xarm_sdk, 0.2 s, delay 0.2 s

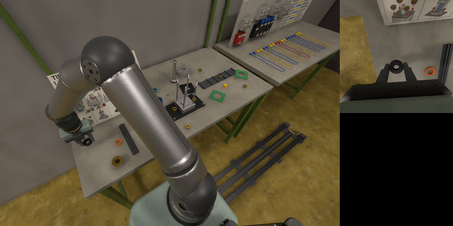R 484 265 52, 1 0 -100, 1 -100 0, 39. Base. Camera -3 110 678, 53 -33 -78, -53 -85 0
arm.set_servo_cartesian([484.4, 265.0, 51.8, 180.0, -0.4, 0.4])
arm.set_gripper_position(299)
base.move(0.0, 0.0, 0.0)

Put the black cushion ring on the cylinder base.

arm.set_servo_cartesian([484.2, 262.8, 55.9, 180.1, -0.4, 0.3])
arm.set_gripper_position(0)
